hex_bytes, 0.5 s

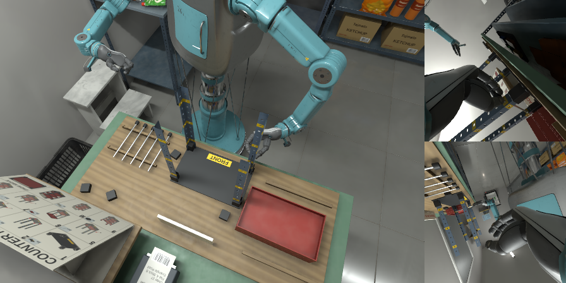R -348 690 721, 42 -27 -87, 88 38 30, 16, tips 16 31 124, 24 62 125, 7 62 125. L 151 870 454, -43 0 -90, 90 1 -43, 5, tips 16 -36 123, 23 -54 125, 6 -59 125. Base. Camera 1785, -1 86 51, 100 1 0

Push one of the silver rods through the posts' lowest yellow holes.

800800800800800800D3E8008008008008008008008008007FB8028577F280F800FFF800800800800800800800800800800800800
